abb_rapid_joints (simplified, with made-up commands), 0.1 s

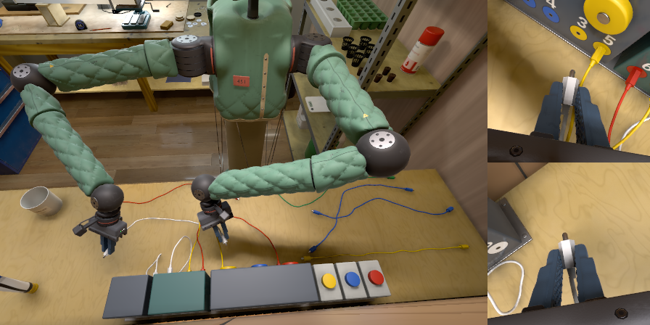R joints 97 78 -115 119 -135 62 -101, 715 -536 1106, 52 -23 -82, -40 -92 1, 15. L joints 97 7 -114 108 -119 87 -51, 693 -139 1109, 52 23 -82, 39 -92 -1, 15. Torso joints 887. Base. Camera 928 -90 1909, -57 4 -82, 5 100 2
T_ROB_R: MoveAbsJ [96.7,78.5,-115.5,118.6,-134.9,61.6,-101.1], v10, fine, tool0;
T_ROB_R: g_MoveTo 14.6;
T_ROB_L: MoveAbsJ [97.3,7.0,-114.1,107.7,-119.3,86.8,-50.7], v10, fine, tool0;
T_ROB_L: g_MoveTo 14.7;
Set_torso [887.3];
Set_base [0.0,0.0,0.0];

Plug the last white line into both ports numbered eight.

T_ROB_R: MoveAbsJ [97.5,75.8,-116.7,118.5,-134.3,59.0,-104.1], v300, fine, tool0;
T_ROB_R: g_MoveTo 0.0;
T_ROB_L: MoveAbsJ [98.1,5.5,-113.2,105.1,-119.7,83.8,-56.5], v300, fine, tool0;
T_ROB_L: g_MoveTo 0.0;
Set_torso [886.3];
Set_base [0.2,0.0,0.0];
